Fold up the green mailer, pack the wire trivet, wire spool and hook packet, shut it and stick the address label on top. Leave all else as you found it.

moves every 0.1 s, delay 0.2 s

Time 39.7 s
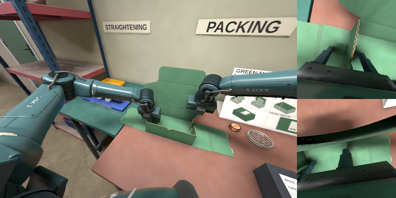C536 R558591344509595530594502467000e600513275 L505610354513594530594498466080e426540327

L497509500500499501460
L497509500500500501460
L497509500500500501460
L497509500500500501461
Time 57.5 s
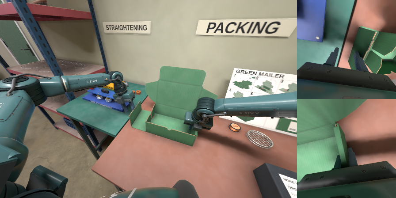C536 R559610337512594531594500465013e603523278 L475602361527596490590471468047e405540318

L521483496500500490500
L523486495500501490500
L525490494500501492500
L526492494500500493500
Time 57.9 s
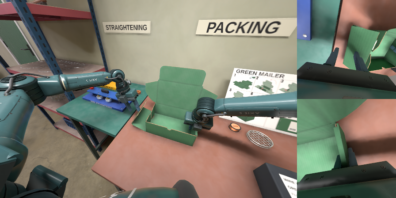C536 R559610337512594531594500465013e603523278 L483596359536593493587463466047e404540317

L527495493501500495500
L526497493502500497500e508497505
L525499493502500498500e510496506
L523501493502500498500e509497505
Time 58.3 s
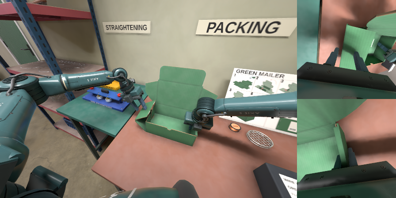C536 R559610337511594531594500465013e603523278 L492591356545589493583455466047e406540318

L522504493501500498500
L520504493501501498500
L517504495
L512504497501500499500
